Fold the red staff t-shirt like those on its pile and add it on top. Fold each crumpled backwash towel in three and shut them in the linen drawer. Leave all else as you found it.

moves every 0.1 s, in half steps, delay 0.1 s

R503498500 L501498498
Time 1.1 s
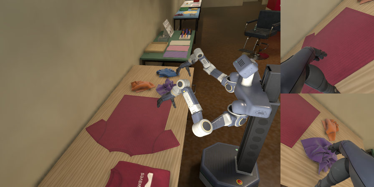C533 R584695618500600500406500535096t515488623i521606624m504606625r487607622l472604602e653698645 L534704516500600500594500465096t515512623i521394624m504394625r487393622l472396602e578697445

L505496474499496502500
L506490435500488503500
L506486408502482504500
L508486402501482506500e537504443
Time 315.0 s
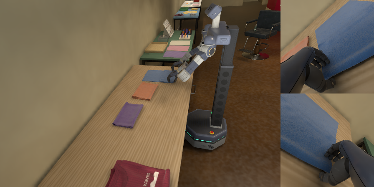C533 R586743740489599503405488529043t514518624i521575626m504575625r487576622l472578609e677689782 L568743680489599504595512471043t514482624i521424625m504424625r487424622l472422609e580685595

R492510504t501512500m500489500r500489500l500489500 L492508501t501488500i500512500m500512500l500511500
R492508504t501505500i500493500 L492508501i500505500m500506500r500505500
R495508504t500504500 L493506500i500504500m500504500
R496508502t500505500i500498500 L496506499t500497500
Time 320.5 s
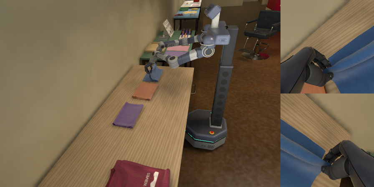C533 R525722759513599496405514529004t516535624i521554625m504554625r487548622l472550609e620669778 L506721699513599496595486470005t516465624i522446625m504445625r487450622l473449609e563664622

R477530508500500497500 L478530506498500496500e501500538
R478530506500502497500 L476530505498500496500e503504542
R478530506500502497500 L478530506500498497500e505506544
R482532504498500496500 L482534504500498497500
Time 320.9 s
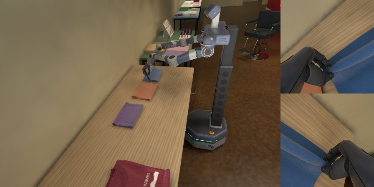C533 R520729761516599495406517529004t516535624i521554625m504554625r487548622l472550609e615669773 L501728701517598495594483471005t516465624i522446625m504445625r487450622l473449609e563664630

R486534502498500496500 L486536502500500497500
R488536503500500497500 L488536503500500497500
R490534503500500497500 L490532503500500497500
R494520501 L497520500
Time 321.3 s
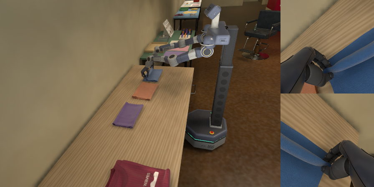C533 R516737762519598494406520529004t516535624i521554625m504554625r487548622l472550609e609670766 L497737702520598494594480471005t516466624i522446625m504445625r487450622l473449609e565666638

L501506498
hold
hold
hold
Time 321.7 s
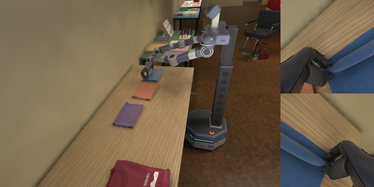C533 R515739762520598494407520529004t516535624i521554625m504554625r487548622l472550609e608671764 L496738702520598494593479471005t516466624i522446625m504445625r487450622l473449609e566667642

hold
R500498500 L500498500i499509497l500499500
R497498500t501510496i500498499m500502499r499507501l499507501 L497498500t500490496i499501499m500498499r500493501l498493501
R494498501t500495499i500512500m500513500r499517501l498517501 L497496500t500505499i499488500m499488500r500485501l498486501
R496498499t499485500i500518500m500516500r500520500l500521500 L496498499t499514500i500481501m500482501r500481500l500479500
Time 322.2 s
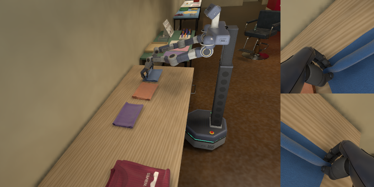C533 R514739762520598494407520529004t516535624i521554625m504554625r487549622l472551610e607670763 L496739702520598494593479471006t516466624i521446625m504445625r487449622l472447610e566667643

R496498499t499483500i500519499m500517500r500520499l501519499 L497498500t499516500i500481500m500483500r501481500l501482499
R496498502i500512500m500511500r501512499 L497496500i500489500m500490500r501488499
R496498502t500495500i500505500m500505500l501506499 L497496500t500505500i500497500m500497500l501494499
R497498500r501502500 L497496500
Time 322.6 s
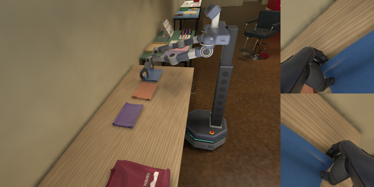C533 R513739763520598494407521529039t515520624i521574625m504573625r487572622l472574610e605670761 L494739703520598494593479471039t515480624i521426625m504426625r488427622l472426609e567666647

R497496500i500499500r500501500 L498496499
R496496499t500501500 L500496497t500499500
R496498499 L502498497
R497498500
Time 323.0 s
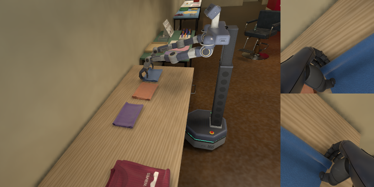C533 R511739763520598494407521529040t515519624i521574625m504574625r487574622l473576609e603669758 L492738703520598494593479471040t515481624i521426626m504426625r488425622l473423609e568664652

hold
hold
hold
hold
hold
